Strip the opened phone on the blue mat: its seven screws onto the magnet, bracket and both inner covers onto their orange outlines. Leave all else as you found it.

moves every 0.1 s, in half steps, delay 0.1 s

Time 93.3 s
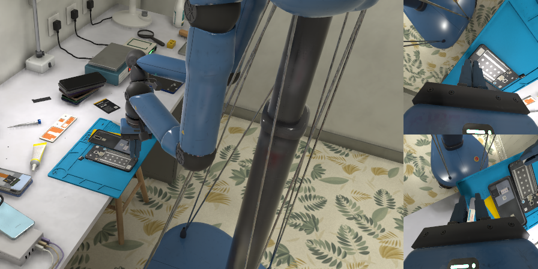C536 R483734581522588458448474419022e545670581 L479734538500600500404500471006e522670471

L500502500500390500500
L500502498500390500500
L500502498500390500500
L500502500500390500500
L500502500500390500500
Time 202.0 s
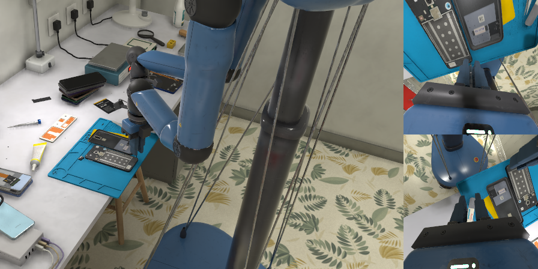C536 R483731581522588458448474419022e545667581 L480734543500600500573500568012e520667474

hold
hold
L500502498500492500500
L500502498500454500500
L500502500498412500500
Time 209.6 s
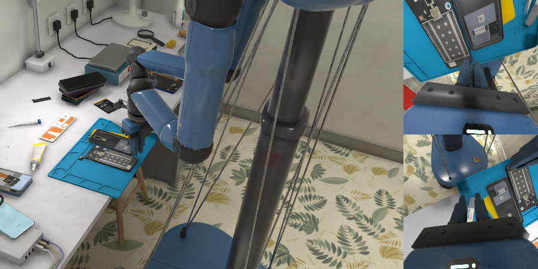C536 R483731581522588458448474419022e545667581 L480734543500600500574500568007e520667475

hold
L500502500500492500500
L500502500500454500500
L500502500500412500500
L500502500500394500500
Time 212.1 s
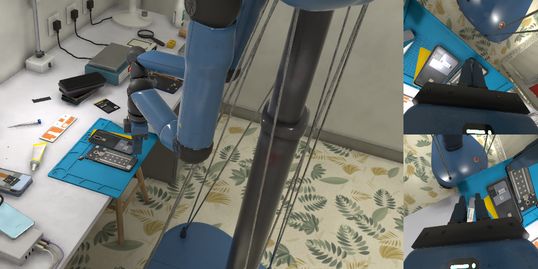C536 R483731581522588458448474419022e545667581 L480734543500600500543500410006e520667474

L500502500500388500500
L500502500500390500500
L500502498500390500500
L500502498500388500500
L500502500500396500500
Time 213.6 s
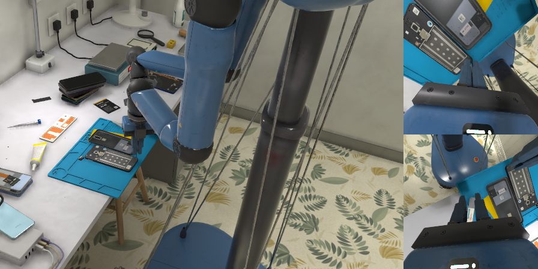C536 R483731581522588458448474419022e545667581 L480734543500600500595500531006e520667474

hold
hold
hold
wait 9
L500502500
hold
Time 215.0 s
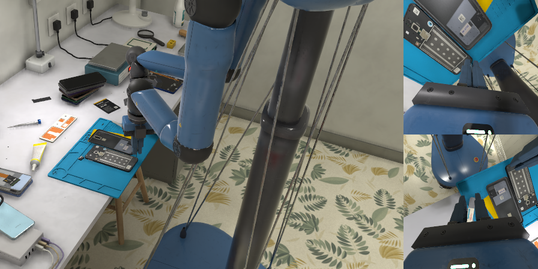C536 R483731581522588458448474419022e545667581 L480734543500600500595500530006e520667474

hold
hold
hold
hold
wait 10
R500498500 L500498500
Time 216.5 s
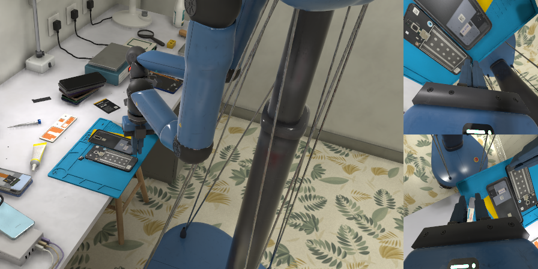C536 R483731581522588458448474419022e545667581 L480734543500600500595500530006e520667474

R500492500e500492500 L500492500e500492500
R500490500e500488500 L500488500e500488500
R500494500
hold
hold
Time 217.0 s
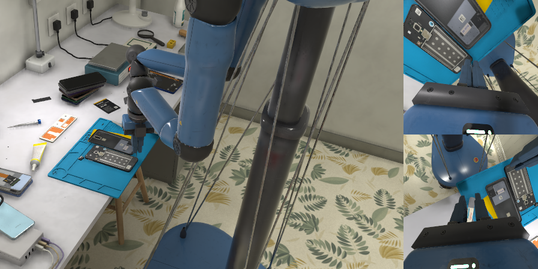C536 R483730581522588458448474419022e545665581 L480732543500600500595500530006e520666474

hold
L480496495500496500500
L455492493500490500500
L431494490500486500500
L415496489498482500500
L407498485498480500500
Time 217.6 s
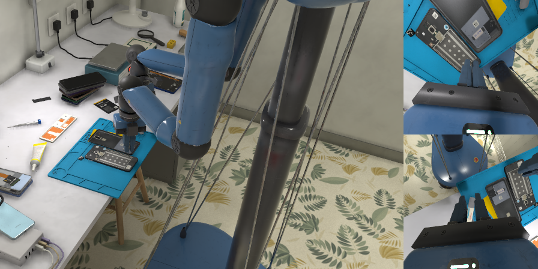C536 R483730581522588458448474419022e545666581 L471731542500600501593499537006e518666477

L407500485500482502500
L413500487500482502500
L421498489500484502500
L433498490500488502500
L447500491498490500500
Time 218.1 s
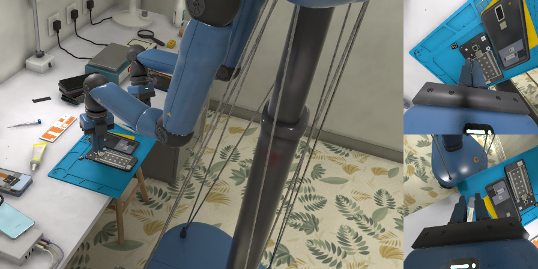C536 R483730581522588458448474419022e545666581 L447731538500600500585500552006e507664486

L464502494498492500500
L478504497
L490502499500498502500
hold
hold
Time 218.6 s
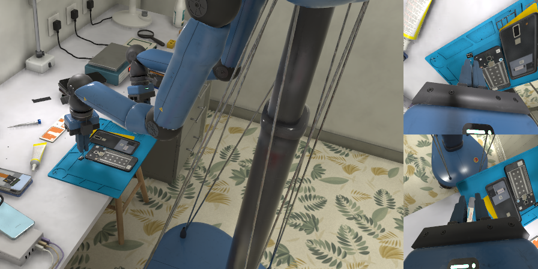C536 R483730581522588458448474419022e545666581 L437732537500600500582500557006e501663489

L502500500
hold
hold
L494502498
L490504495
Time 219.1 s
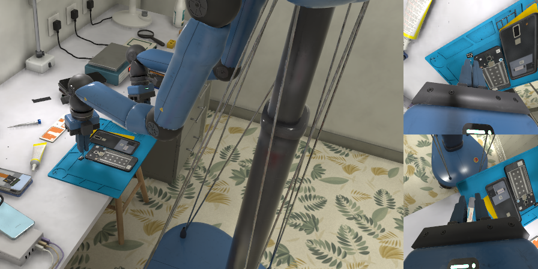C536 R483730581522588458448474419022e545666581 L437732537500600500582500557006e501663489

L490504495
L492504496
L496506498
L498506498
L500504500
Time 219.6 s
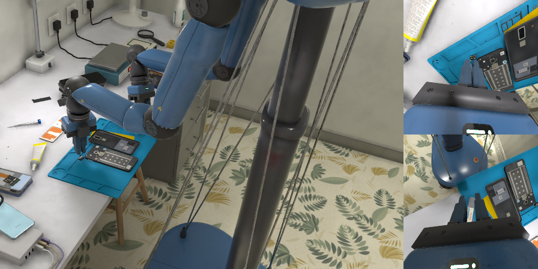C536 R483730581522588458448474419022e545666581 L435734536500600500582500557006e500663490

L500504500
hold
L500502500
hold
hold
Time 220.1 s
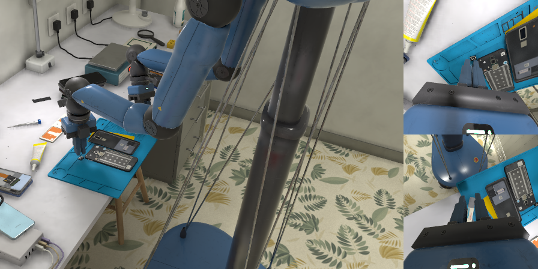C536 R483730581522588458448474419022e545666581 L435734536500600500582501557006e499662490

hold
hold
hold
L500500500
L500496500
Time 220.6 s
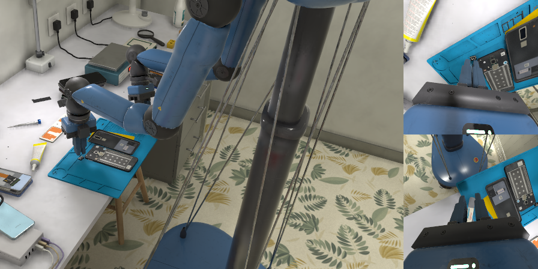C536 R483730581522588458448474419022e545666581 L435734536500600500582501557006e499662490

L500494500
L502492500502504500500
L504488500502526498500
L504484500500552498500
L506488502500578500500
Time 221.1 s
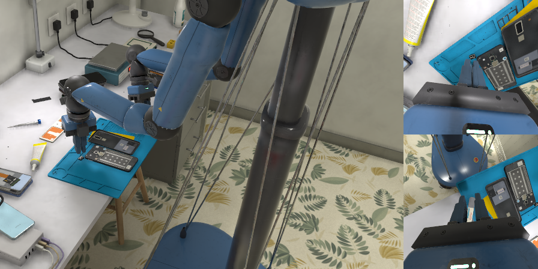C536 R483730581522588458448474419022e545666581 L436732536500600500589499545006e500663490

L510494501500598500500
L510498501500606500500
L508500502500606500500
L508500502500606500500
L510500501500608500500
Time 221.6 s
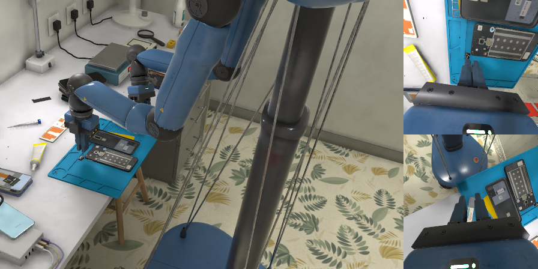C536 R483730581522588458448474419022e545666581 L438731536500600500584500446006e502663489

L510500503500608500500
L508500504500608500500
L508500502500608500500
L510500501500608500500
L510500501500606500500
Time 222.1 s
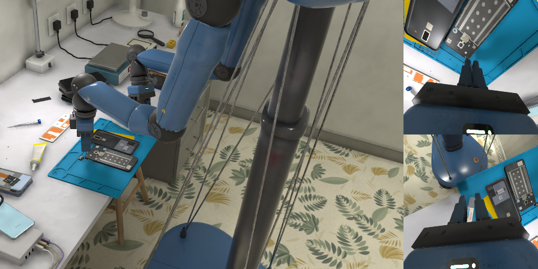C536 R483730581522588458448474419022e545666581 L440731537500600500508500400006e503663488

L508498502500606500500
L508498502500608500500
L510500501500608500500
L510500501500608500500
L508500502500608500500
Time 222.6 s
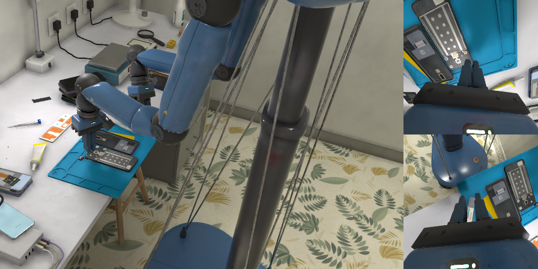C536 R483730581522588458448474419022e545666581 L443731537500600500419500441006e505664487

L508500502500608500500
L510500501500608500500
L510500501500606500500
L510500501500606500500
L510500501500608500500
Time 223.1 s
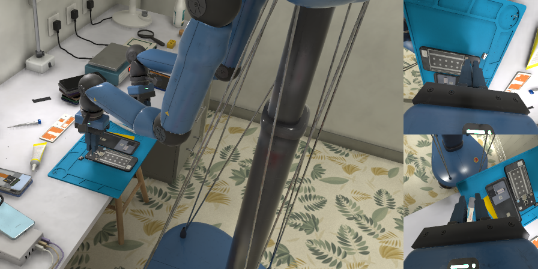C536 R483730581522588458448474419022e545666581 L445731538500600500408500538006e506664487

L508500502500608500500
L508500502500608500500
L510500501500606500500
L510500501500604500500
L508500502500598500500
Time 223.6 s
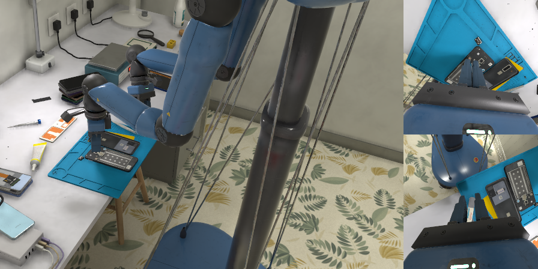C536 R483730581522588458448474419022e545666581 L448731538500600500484500599006e508665486

L506502502500584500500
L506504502500568500500
L504506500500546500500
L502508500500526500500
L500506500500512500500
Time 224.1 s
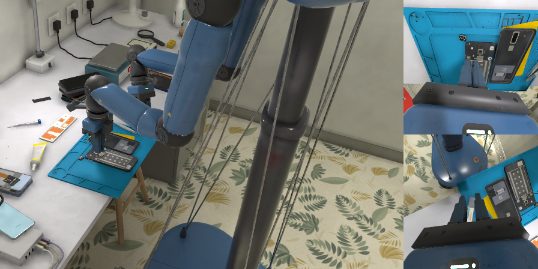C536 R483730581522588458448474419022e545666581 L449733539500600500546500589006e508665486

hold
hold
L500500500
L500502500
L500504500
L500504500
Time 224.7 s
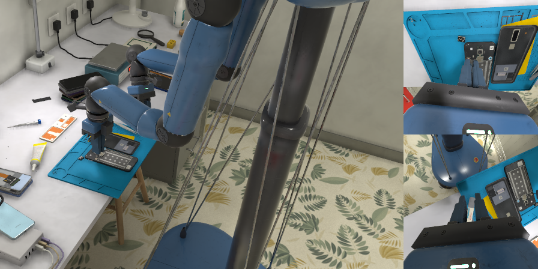C536 R483730581522588458448474419022e545666581 L449734539500600500549500587006e508665486

hold
L500502500
hold
hold
hold
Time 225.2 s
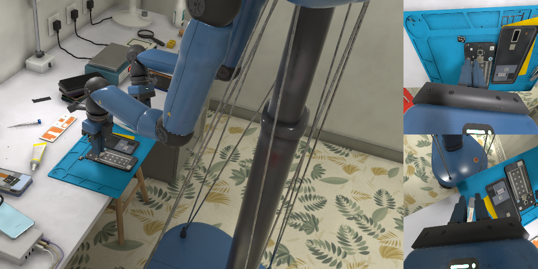C536 R483730581522588458448474419022e545666581 L449734539500600500549500587006e508665486

L500502500502454500500
L500502500502408500500
L500502500500392500500
L502502500500388500500
L502502500500388500500
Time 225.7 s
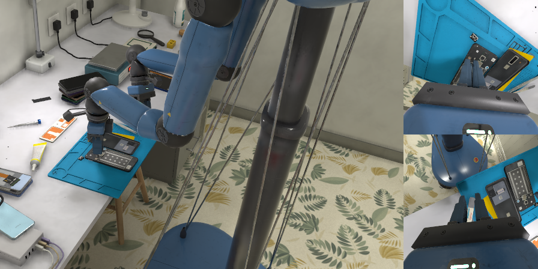C536 R483730581522588458448474419022e545666581 L449734539500600500487500599006e508665486

L500502500500390500500
L500502500500390500500
L500502500500388500500
L500502500500388500500
L502502500500390500500
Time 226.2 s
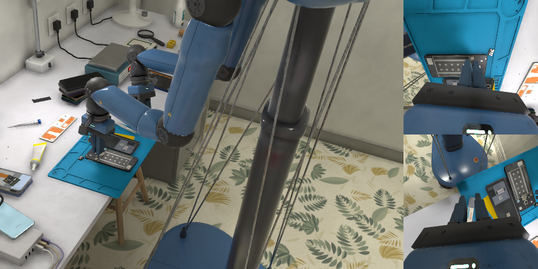C536 R483730581522588458448474419022e545666581 L449734539500600500408500538006e508665486

L502502500500390500500
L502502500500388500500
L500502500502388500500
L500502502502390500500
L500502502500390500500
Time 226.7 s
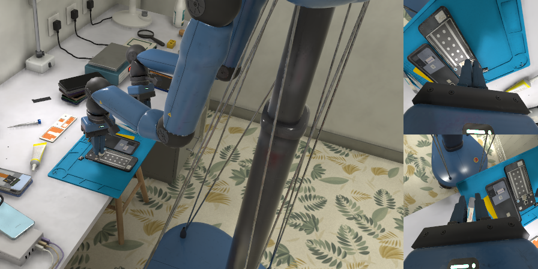C536 R483730581522588458448474419022e545666581 L449734538500600500421500439006e508665485

R500500500 L500502502500388500500
L500502500502388500500
L500502500502390500500
L500502500500390500500
L500502500500388500500
